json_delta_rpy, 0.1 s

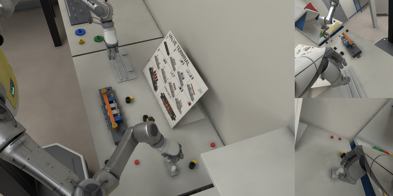R 671 -332 72, 0 0 -100, 87 -50 0, 27, tips 15 29 134, 25 72 135, 7 72 135, -11 44 71. L 566 300 144, 0 0 -100, 0 100 0, 36, tips 14 -25 134, 26 -77 135, 7 -77 135, -11 -43 71. Base. Camera 380 -796 1221, 21 56 -80, 95 -32 2

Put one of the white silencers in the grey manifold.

{"right": {"position": {"x": -0.1, "y": -0.4, "z": -4.6}}, "left": {"grip": 0.34}}
